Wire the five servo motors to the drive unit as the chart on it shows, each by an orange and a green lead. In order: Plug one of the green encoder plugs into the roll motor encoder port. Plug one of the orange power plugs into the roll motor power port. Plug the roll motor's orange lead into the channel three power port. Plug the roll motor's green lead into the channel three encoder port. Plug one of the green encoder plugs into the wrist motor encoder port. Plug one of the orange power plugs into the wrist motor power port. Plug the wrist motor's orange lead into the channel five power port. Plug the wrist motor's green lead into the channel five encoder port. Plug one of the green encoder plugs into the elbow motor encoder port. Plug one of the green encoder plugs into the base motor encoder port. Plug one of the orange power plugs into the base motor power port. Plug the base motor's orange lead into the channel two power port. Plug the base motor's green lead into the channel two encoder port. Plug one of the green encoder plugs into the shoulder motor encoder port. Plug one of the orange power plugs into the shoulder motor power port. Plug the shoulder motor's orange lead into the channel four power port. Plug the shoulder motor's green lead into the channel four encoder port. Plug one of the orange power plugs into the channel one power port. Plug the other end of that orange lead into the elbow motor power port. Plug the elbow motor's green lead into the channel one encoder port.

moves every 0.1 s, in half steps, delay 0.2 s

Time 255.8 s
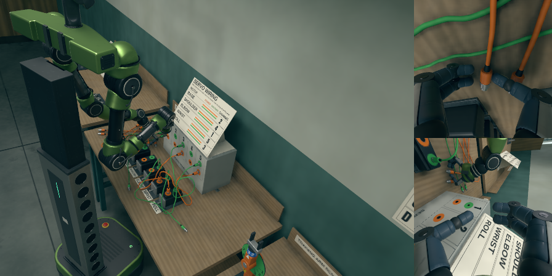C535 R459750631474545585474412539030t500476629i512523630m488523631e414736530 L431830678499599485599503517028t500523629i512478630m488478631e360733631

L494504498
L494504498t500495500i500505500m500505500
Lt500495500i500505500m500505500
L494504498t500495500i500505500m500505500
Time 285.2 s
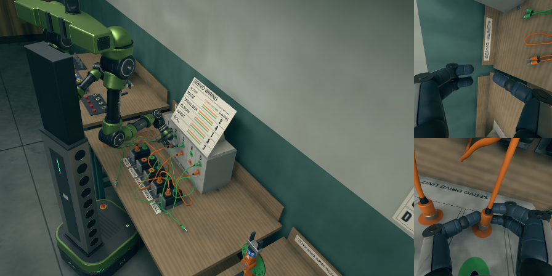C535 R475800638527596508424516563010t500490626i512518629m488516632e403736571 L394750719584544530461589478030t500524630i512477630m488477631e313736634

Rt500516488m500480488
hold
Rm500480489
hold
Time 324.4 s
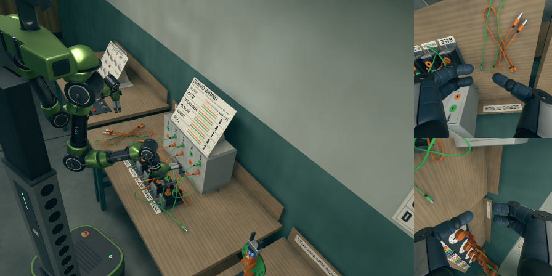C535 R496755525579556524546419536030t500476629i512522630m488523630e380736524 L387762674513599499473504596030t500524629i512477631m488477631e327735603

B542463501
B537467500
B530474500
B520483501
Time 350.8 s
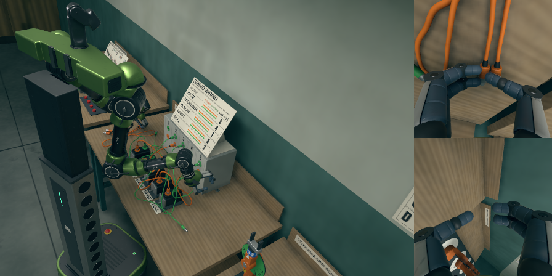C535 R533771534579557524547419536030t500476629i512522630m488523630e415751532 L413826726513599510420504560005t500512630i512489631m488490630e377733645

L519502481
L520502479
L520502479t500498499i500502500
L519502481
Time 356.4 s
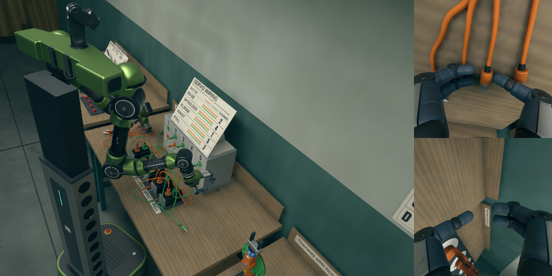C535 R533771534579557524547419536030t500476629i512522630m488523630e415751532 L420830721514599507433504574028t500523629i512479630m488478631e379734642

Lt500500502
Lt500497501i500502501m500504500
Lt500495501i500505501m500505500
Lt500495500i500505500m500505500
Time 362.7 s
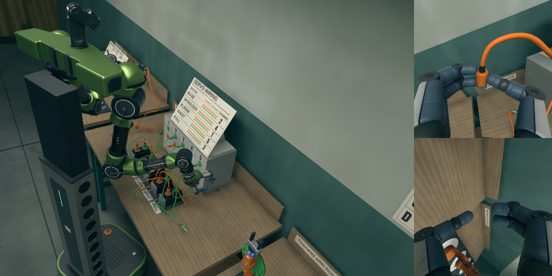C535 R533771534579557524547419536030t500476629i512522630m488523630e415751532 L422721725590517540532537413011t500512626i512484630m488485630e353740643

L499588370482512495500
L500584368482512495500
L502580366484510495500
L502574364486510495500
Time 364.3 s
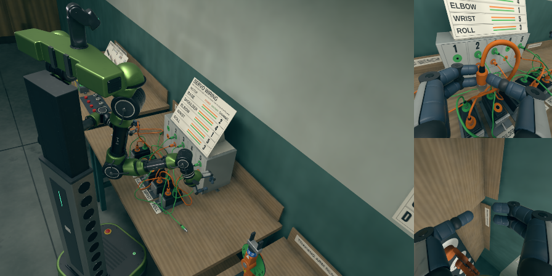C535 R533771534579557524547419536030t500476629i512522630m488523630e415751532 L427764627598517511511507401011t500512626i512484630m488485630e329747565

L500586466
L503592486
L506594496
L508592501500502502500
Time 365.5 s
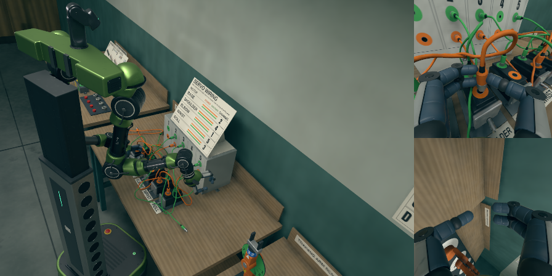C535 R533771534579557524547419536030t500476629i512522630m488523630e415751532 L437800616598517506506504400011t500512626i512484630m488485630e326749577

hold
hold
hold
hold
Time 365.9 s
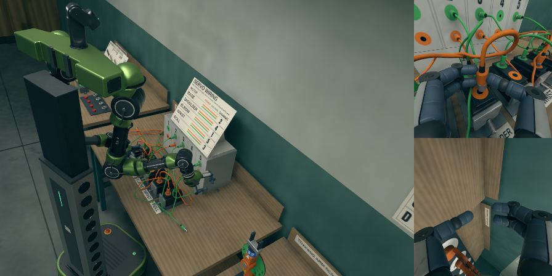C535 R533771534579557524547419536030t500476629i512522630m488523630e415751532 L437800615598517506506504400011t500512626i512484630m488485630e326749577

hold
L500500500
L500500502
hold
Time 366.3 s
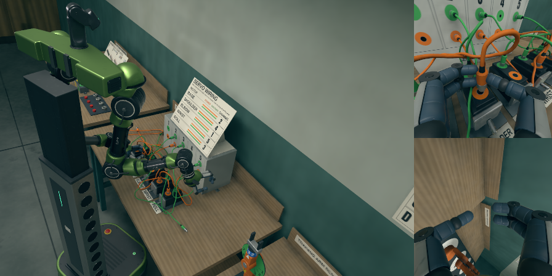C535 R533771534579557524547419536030t500476629i512522630m488523630e415751532 L437800616598517506506504400011t500512626i512484630m488485630e326749577

hold
hold
hold
hold
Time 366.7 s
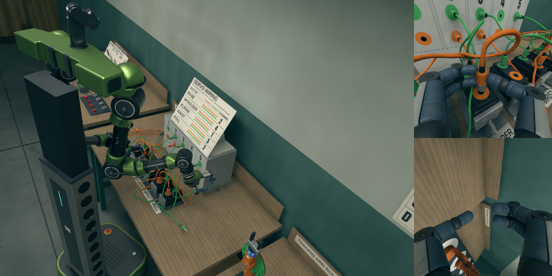C535 R533771534579557524547419536030t500476629i512522630m488523630e415751532 L437800616598517506506504400011t500512626i512484630m488485630e326749577

hold
hold
L500504500502500498500
L500510500504500498500
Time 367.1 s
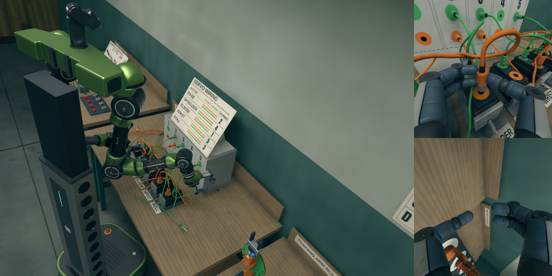C535 R533771534579557524547419536030t500476629i512522630m488523630e415751532 L437800616598517506506504400011t500512626i512484630m488485630e326749577

L500512500
L500512500
L502512500
L502510500
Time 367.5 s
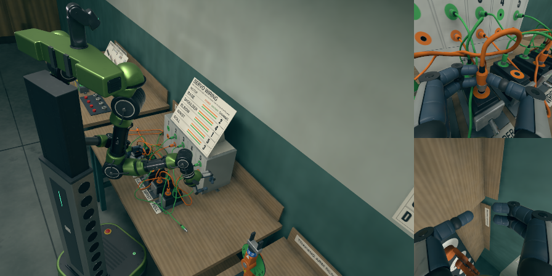C535 R533771534579557524547419536030t500476629i512522630m488523630e415751532 L437801616598516507506506400011t500512626i512484630m488485630e327750578

L502508498
L502506498
L500506500
hold
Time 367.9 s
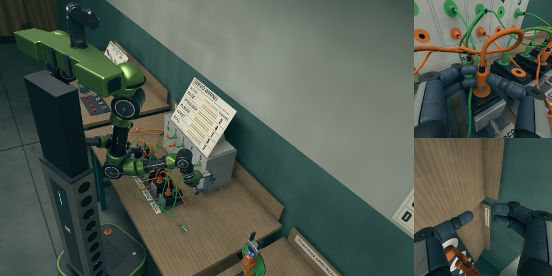C535 R533771534579557524547419536030t500476629i512522630m488523630e415751532 L438803616598516507506506400011t500512626i512484630m488485630e328750579

L498504500
hold
hold
hold
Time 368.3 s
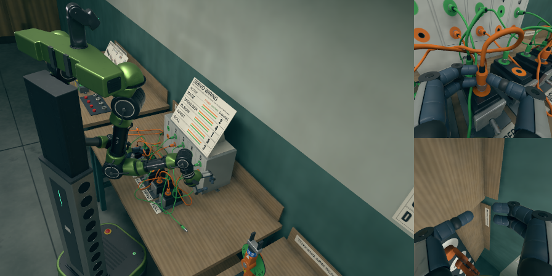C535 R533771534579557524547419536030t500476629i512522630m488523630e415751532 L438804616598516507506506400011t500512626i512484630m488485630e328750579

L500510500
L500516500
L500520500
L498524498
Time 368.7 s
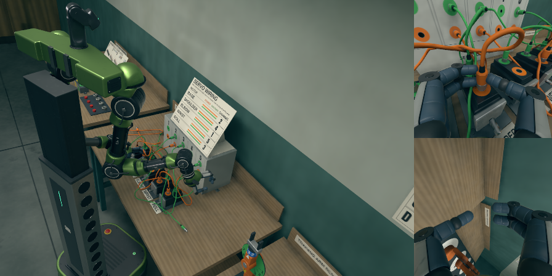C535 R533771534579557524547419536030t500476629i512522630m488523630e415751532 L438804616598516507506506400011t500512626i512484630m488485630e328750579

L498522500
hold
L498510500
L498504498
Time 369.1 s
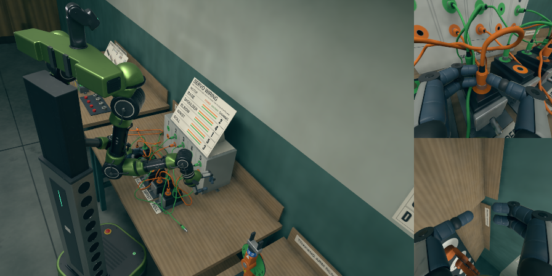C535 R533771534579556524547419536030t500476629i512522630m488523630e415751532 L438806616599516507506507400011t500512626i512484630m488485630e329750580

L498500498
L498494500
hold
hold
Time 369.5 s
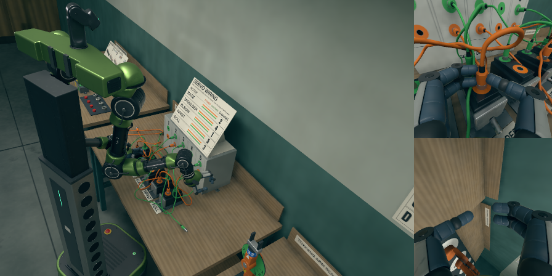C535 R533771534579557524547419536030t500476629i512522630m488523630e415751532 L438806616598517507506507400011t500512626i512484630m488485630e328750580

hold
hold
hold
hold
hold
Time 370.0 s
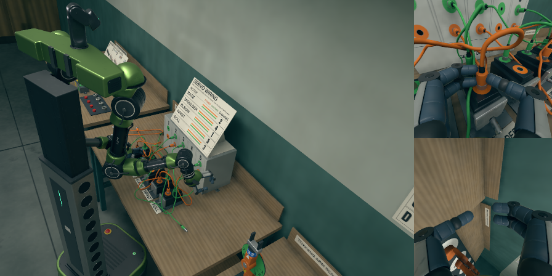C535 R533771534579557524547419536030t500476629i512522630m488523630e415751532 L438805616598517507506506400011t500512626i512484630m488485630e328750579

hold
L498498498t500485490i500515491m500516491
L498500498t500493496i500508495m500509495
Lt500505502i500498499m500498499
L494498498t500511503i500493500m500493500
L472492496t500512504i500493500m500492500
L448480494t500510503m500492501
L444452496500498500500t500504501m500496500
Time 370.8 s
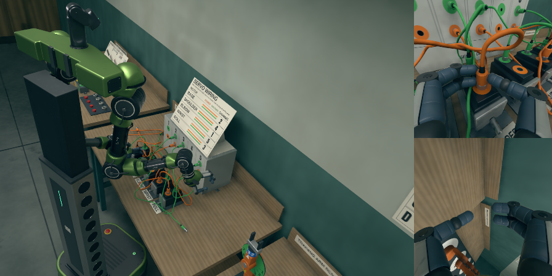C535 R533771534579557524547419536030t500476629i512522630m488523630e415751532 L438805616598516507506506400017t500516627i512482630m488483630e328750579

L454424497m500499500
L470404498t500499500i500501500m500501500
L480394499i500501500
L486388499t500499500
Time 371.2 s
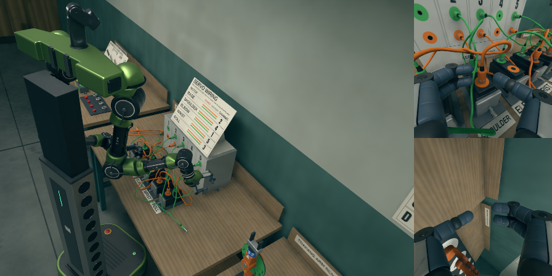C535 R533771534579557524547419536030t500476629i512522630m488523630e415751532 L430798616598517507506506400032t500525630i512476630m488476631e325747571

L490388505504502498500
L500396534522508498500
L509408569542514497500
L514424605562518499500
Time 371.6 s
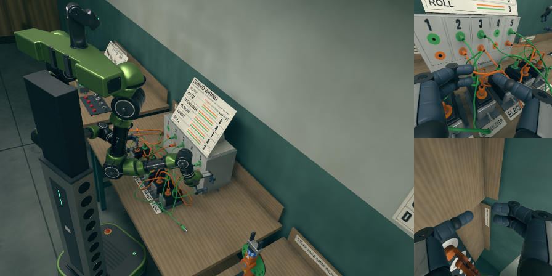C535 R533771534579557524547419536030t500476629i512522630m488523630e415751532 L427779616598517507506507400030t500524630i512477630m488477631e321744563

L513438625572520501500
L512450637576522504500
L512458639578522506500
L512466635578524506500
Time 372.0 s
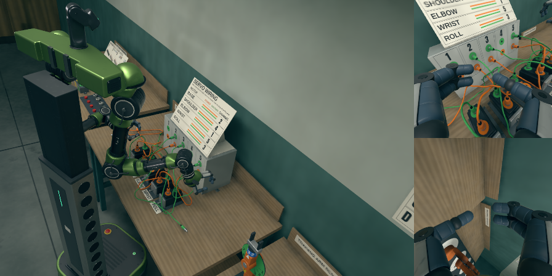C535 R533771534579557524547419536030t500476629i512522630m488523630e415751532 L429765630599515503497538407030t500524630i512477630m488477631e331749571

L513476629578526508500
L511492621576530510500
L510506611573532511500
L507524599569536515500
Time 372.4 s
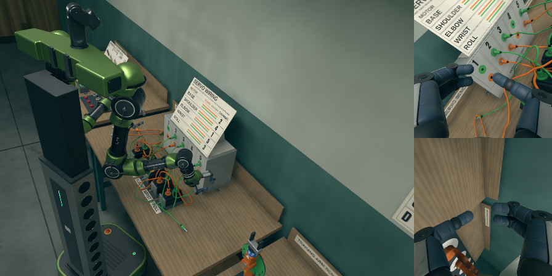C535 R533771534579557524547419536030t500476629i512522630m488523630e415751532 L431759654598518495483575436030t500524630i512477630m488477631e343753591

L504540588567540519500
L498550580565544523500
L497556574562546527500
L495558570560548528500
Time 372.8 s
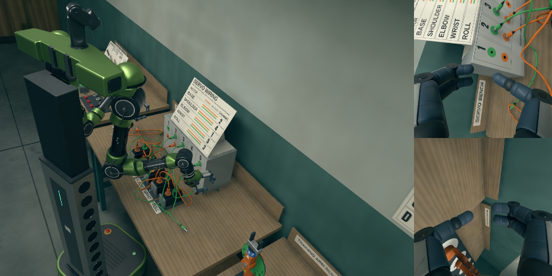C535 R533771534579557524547419536030t500476629i512522630m488523630e415751532 L432763672594530485467592477030t500524630i512477630m488477631e351752609

L493558566558550532500
L491558566556550534500
L491556564554552534500
L493556564554552536500
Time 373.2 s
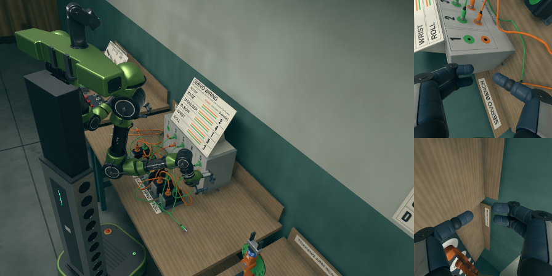C535 R533771534579557524547419536030t500476629i512522630m488523630e415751532 L431774685581552473453585522030t500524630i512477630m488477631e357749620

L491554564552552536500
L491554562551552538500
L491554562549554538500
L492552560549554538500
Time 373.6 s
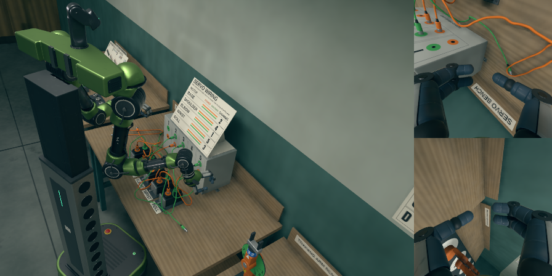C535 R533771534579557524547419536030t500476629i512522630m488523630e415751532 L429784696559575471451562561030t500524630i512477630m488477631e363746628

L492550560549554538500
L492550556547552538500
L492546554544550535500
L493538544536542531500
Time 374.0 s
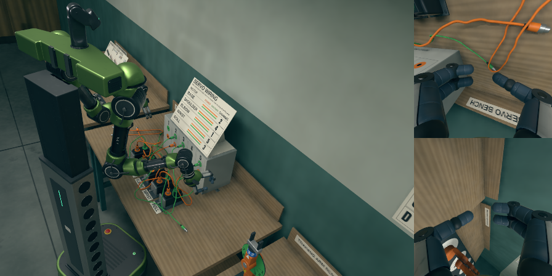C535 R533771534579557524547419536030t500476629i512522630m488523630e415751532 L427794708531593480465530589030t500524630i512477630m488477631e369743631

L494530532528532524500
L497518518519520513500
hold
hold
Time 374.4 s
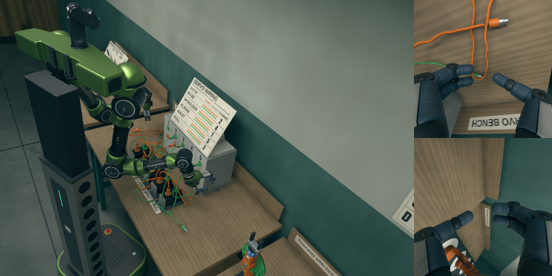C535 R533771534579557524547419536030t500476629i512522630m488523630e415751532 L425801717509600496487505599030t500524630i512477630m488477631e372742631

hold
hold
hold
hold
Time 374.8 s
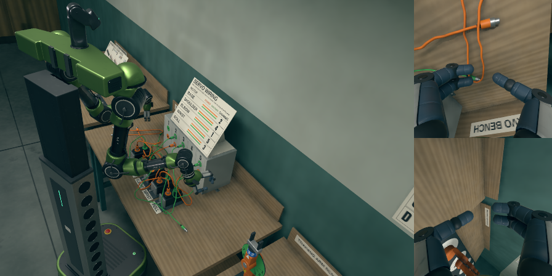C535 R533771534579557524547419536030t500476629i512522630m488523630e415751532 L425802718506600500491500600030t500524630i512477630m488477631e372742631

hold
L498498496
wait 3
L500518500t500496500i500504500m500504500
L502536500t500494497i500504498m500504498
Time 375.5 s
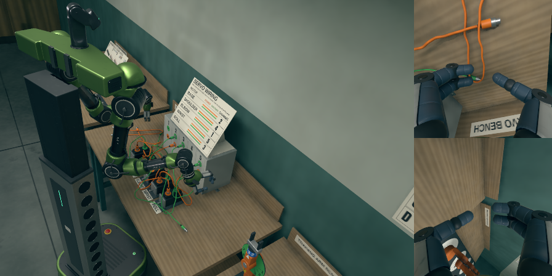C535 R533771534579557524547419536030t500476629i512522630m488523630e415751532 L425802718506600500491500600030t500524630i512477630m488477631e371743630

L502556500t500497500i500503500m500503500
L504566500500498498500t500494497i500504498m500505498
L502564500t500489494i500508497m500509497
L502552500t500501501i500500501m500500501
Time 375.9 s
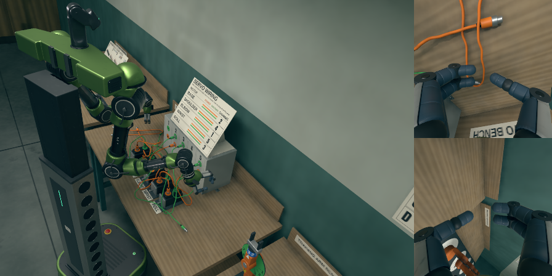C535 R533771534579557524547419536030t500476629i512522630m488523630e415751532 L426809718506600500491500600022t500520629i512481630m488480630e372742631

L500532500
hold
hold
Lm500499500
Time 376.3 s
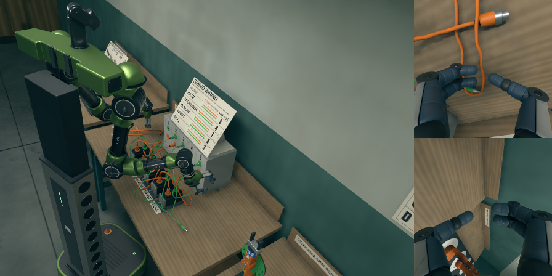C535 R533771534579557524547419536030t500476629i512522630m488523630e415751532 L426818718507600500490501600019t500518629i512482630m488482630e374741633

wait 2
L500514496500502500500
L499530492500504500500
L499542490502504500500
L499544490502504500500
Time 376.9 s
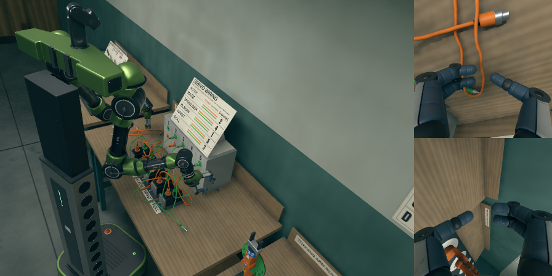C535 R533771534579557524547419536030t500476629i512522630m488523630e415751532 L426819718507600500490500600022t500520629i512481630m488481631e374741633

L499544492
L498542494
L498530496
hold
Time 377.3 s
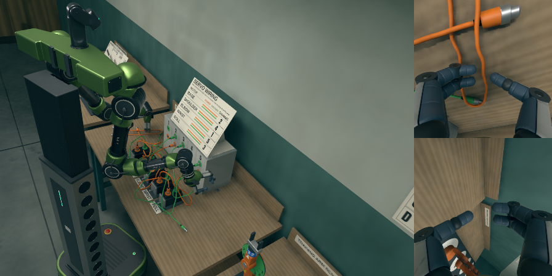C535 R533771534579557524547419536030t500476629i512522630m488523630e415751532 L426826717507600501493500600022t500520630i512481630m488481631e375740634

hold
hold
hold
hold
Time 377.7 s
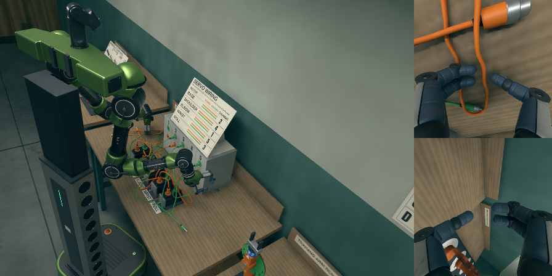C535 R533771534579557524547419536030t500476629i512522630m488523630e415751532 L426830716507600501493500600022t500520629i512481631m488481631e376739636

Lt500498500i500502500m500502500
Lt500496500i500505500m500505500
Lt500496500
Lt500496501i500505500m500505500
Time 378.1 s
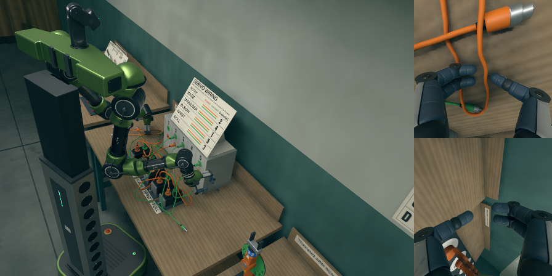C535 R533771534579557524547419536030t500476629i512522630m488523630e415751532 L426830716507600501493500600021t500520629i512481631m488481631e376739636

Lt500496501i500505500m500505500
L498502500t500496501i500505500m500505500
L498504500t500495500i500505500m500505500
L498506498t500495500i500505500m500505500
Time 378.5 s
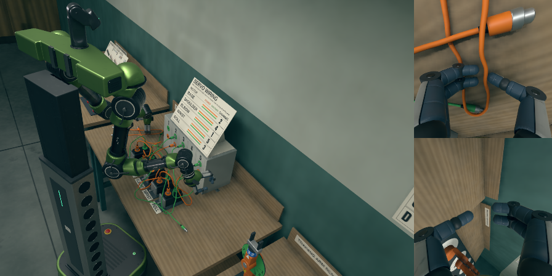C535 R533771534579557524547419536030t500476629i512522630m488523630e415751532 L426830716507600501493500600011t500515629i512486631m488487631e376739636

L498508498t500495500i500505500m500505500
Lt500495500i500506499m500505499
Lt500495500i500501499m500506499
L496506498t500499500i500501499m500501499
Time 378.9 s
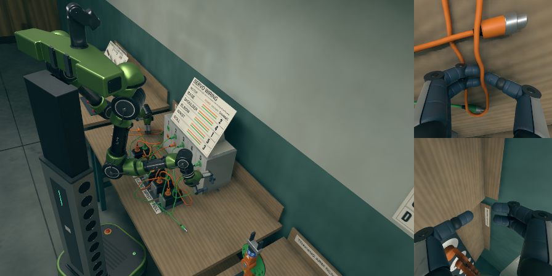C535 R533771534579557524547419536030t500476629i512522630m488523630e415751532 L426830717507600501493500600002t500509629i512490631m488491631e376738636

Lt500493495i500507496m500507496
Lt500486490i500513493m500513492
Lt500480483i500518489m500518488
Lt500481484
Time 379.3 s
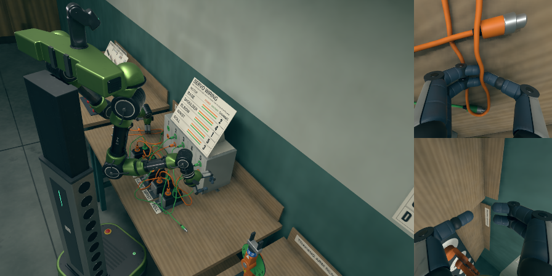C535 R533771534579557524547419536030t500476629i512522630m488523630e415751532 L426830717507600501493500600000t500508629i512489631m488492631e377738636

hold
Lt500484487i500516492m500516491
hold
hold
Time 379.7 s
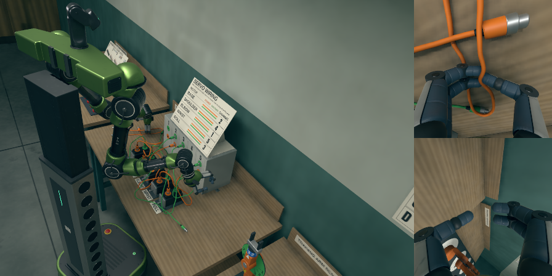C535 R533771534579557524547419536030t500476629i512522630m488523630e415751532 L427830716507600500493500600000t500505626i512492628m488493629e377738636

hold
hold
hold
hold
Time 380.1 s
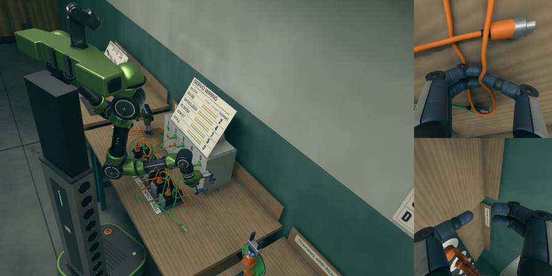C535 R533771534579557524547419536030t500476629i512522630m488523630e415751532 L427830716507600500493500600000t500505626i512492628m488494629e377738636

hold
hold
L498482500
L496462502
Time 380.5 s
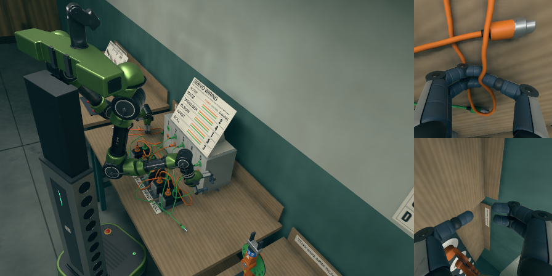C535 R533771534579557524547419536030t500476629i512522630m488523630e415751532 L427830716507600500493500600000t500505626i512492628m488494629e377738636

L493446508502504498500
L489438517502510498500
L480446533504518498500
L476460548508526497500
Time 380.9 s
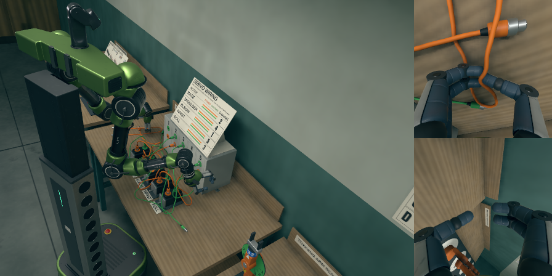C535 R533771534579557524547419536030t500476629i512522630m488523630e415751532 L426825717507600501493500600000t500505626i512493629m488494629e375740634

L471480562508530497500
L473498568510534497500
L475514566510532497500
L480528555508528497500
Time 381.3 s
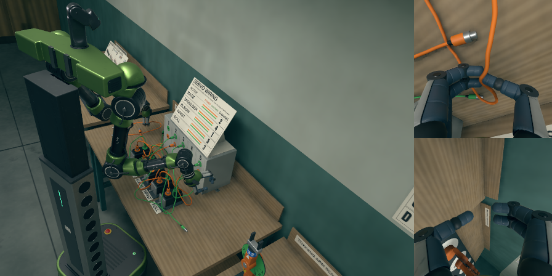C535 R533771534579557524547419536030t500476629i512522630m488523630e415751532 L423818724509600503507496600000t500505626i512493629m488494629e371741635

L483538541506520498500
L488540527504514498500
L493530514504508498500
hold
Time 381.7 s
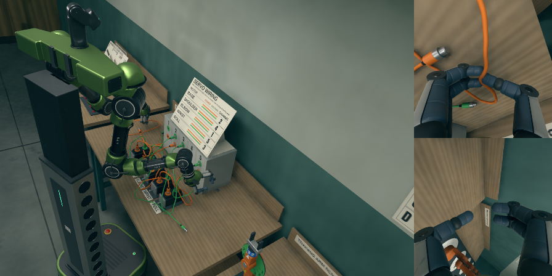C535 R533771534579557524547419536030t500476629i512522630m488523630e415751533 L419823735511599506524492597000t500505626i512493629m488494629e371736644

hold
hold
L498498498
hold
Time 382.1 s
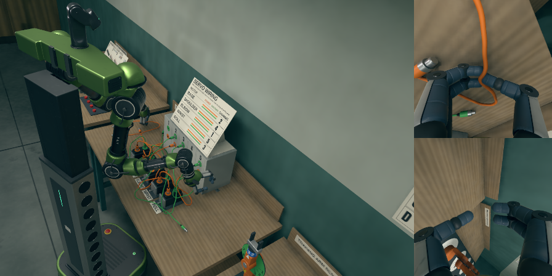C535 R533771534579557524547419536030t500476629i512522630m488523630e415751532 L419827737511599507527490596000t500505626i512493629m488494629e372733648

hold
hold
hold
hold
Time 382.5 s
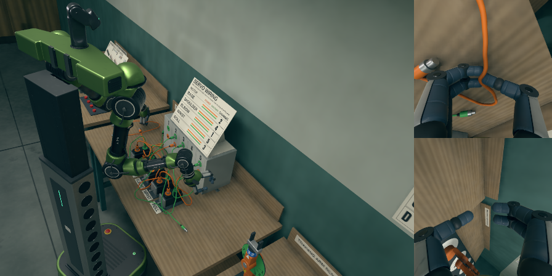C535 R533771534579557524547419536030t500476629i512522630m488523630e415751532 L419827737511599507527490596000t500505626i512493629m488494629e372733648

hold
hold
hold
hold
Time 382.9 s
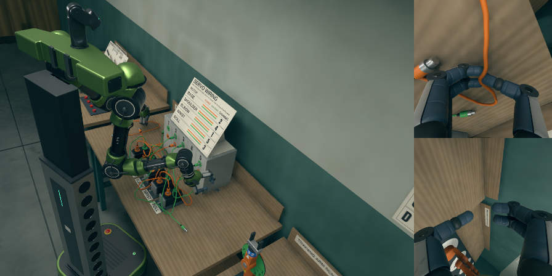C535 R533771534579557524547419536030t500476629i512522630m488523630e415751532 L419827737511599507527490596000t500505626i512493629m488494629e372733648

hold
hold
hold
hold
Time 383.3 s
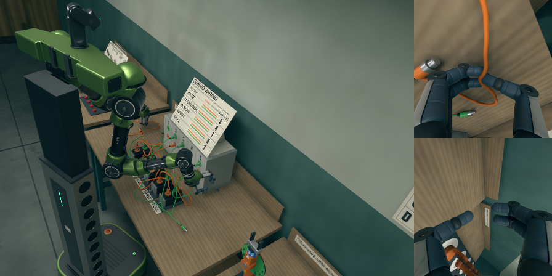C535 R533771534579557524547419536030t500476629i512522630m488523630e415751532 L419827737511599507527490596000t500505626i512493629m488494629e372733648

hold
hold
hold
hold
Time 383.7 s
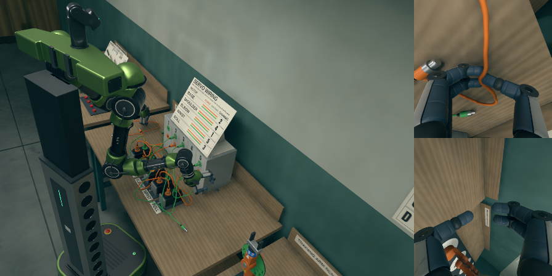C535 R533771534579557524547419536030t500476629i512522630m488523630e415751533 L419827737511599507527490596000t500505626i512493629m488494629e372733648

hold
hold
hold
hold
